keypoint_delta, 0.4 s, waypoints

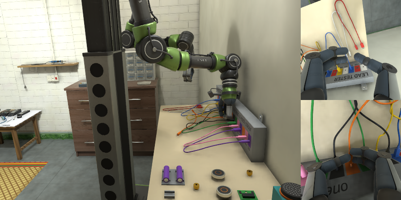R 305 368 957, -6 97 23, 6 -23 97, 0, tips 0 -9 125, 12 7 129, -12 8 130. L 205 263 1276, 0 100 0, 42 0 91, 13, tips 0 15 129, 12 -14 131, -12 -15 131. Base. Camera 1225, -1 27 96, 100 5 0

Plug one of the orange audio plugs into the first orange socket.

R507500501502500498502500498t500517488i500484489m500482488 L501500500498499496502499504t500501501i500499500m500499500 B500500500
